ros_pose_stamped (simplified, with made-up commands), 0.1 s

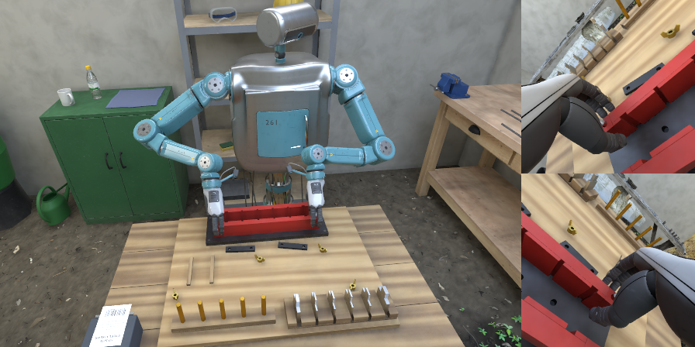R 402 -256 925, 0 1 -100, 100 0 0, 40, tips 15 19 124, 21 74 126, 4 74 125. L 403 69 928, 1 1 -100, -100 0 -1, 40, tips 15 -19 125, 22 -74 126, 4 -74 126. Base. Camera 1266 -168 1716, -83 6 -56, 9 100 -3
right_pose: {position: {x: 0.4021, y: -0.2562, z: 0.9252}, orientation: {x: -0.706, y: -0.708, z: -0.002, w: 0.002}}
right_gripper: {position: 0.0398}
right_thumb: {thumb_x: 0.0152, thumb_y: 0.0193, thumb_z: 0.1244}
right_index: {index_x: 0.0206, index_y: 0.0742, index_z: 0.1255}
right_middle: {middle_x: 0.0036, middle_y: 0.0739, middle_z: 0.1251}
left_pose: {position: {x: 0.4033, y: 0.0690, z: 0.9280}, orientation: {x: -0.708, y: 0.706, z: -0.001, w: 0.007}}
left_gripper: {position: 0.0397}
left_thumb: {thumb_x: 0.0146, thumb_y: -0.0195, thumb_z: 0.1246}
left_index: {index_x: 0.0215, index_y: -0.0744, index_z: 0.1256}
left_middle: {middle_x: 0.0037, middle_y: -0.0741, middle_z: 0.1256}
base: {forward: 0.0000, left: 0.0000, turn_left: 0.000}

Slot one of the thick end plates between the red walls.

right_pose: {position: {x: 0.4027, y: -0.2568, z: 0.9642}, orientation: {x: -0.706, y: -0.708, z: -0.002, w: 0.002}}
right_gripper: {position: 0.0402}
right_thumb: {thumb_x: 0.0154, thumb_y: 0.0190, thumb_z: 0.1244}
right_index: {index_x: 0.0205, index_y: 0.0735, index_z: 0.1255}
right_middle: {middle_x: 0.0036, middle_y: 0.0735, middle_z: 0.1250}
left_pose: {position: {x: 0.4032, y: 0.0692, z: 0.9657}, orientation: {x: -0.708, y: 0.706, z: 0.000, w: 0.007}}
left_gripper: {position: 0.0399}
left_thumb: {thumb_x: 0.0147, thumb_y: -0.0194, thumb_z: 0.1246}
left_index: {index_x: 0.0215, index_y: -0.0737, index_z: 0.1256}
left_middle: {middle_x: 0.0037, middle_y: -0.0742, middle_z: 0.1256}
